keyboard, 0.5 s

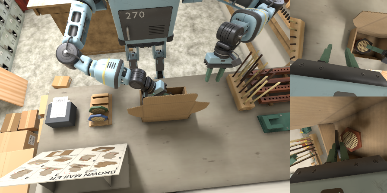R 91 759 379, 70 70 -15, -71 70 -5, 10. L 284 644 423, -7 93 -36, -99 -10 -6, 40. Base. Camera 840, -3 89 46, 100 4 0

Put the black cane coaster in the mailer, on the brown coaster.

R> d1 f8 z76
